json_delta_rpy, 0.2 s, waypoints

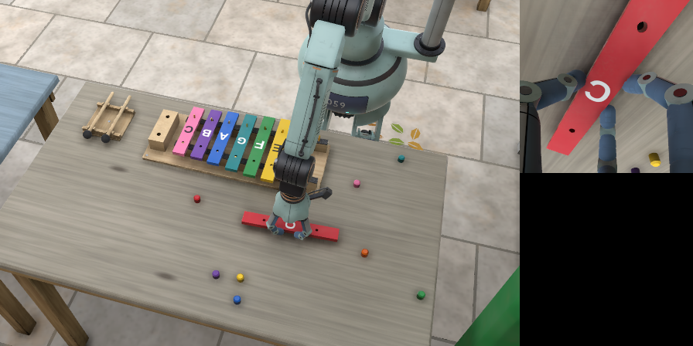R 510 -53 16, 0 0 -100, 100 5 0, 38, tips 0 -31 147, 21 14 145, -21 14 145. Base. Camera 1243 63 1235, -58 -16 -80, -26 97 0

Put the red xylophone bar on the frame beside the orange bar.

{"arm": {"position": {"x": -31.0, "y": 3.3, "z": 33.3}, "rotation": {"roll": 0.0, "pitch": 0.0, "yaw": 9.9}, "grip": 0.17, "thumb": {"thumb_x": 0.0, "thumb_y": 11.2, "thumb_z": -3.6}, "index": {"index_x": -3.0, "index_y": -9.0, "index_z": -3.0}, "middle": {"middle_x": 3.4, "middle_y": -7.7, "middle_z": -2.2}}, "base": {"forward": 0.1, "left": -0.1, "turn_left": 0.0}}
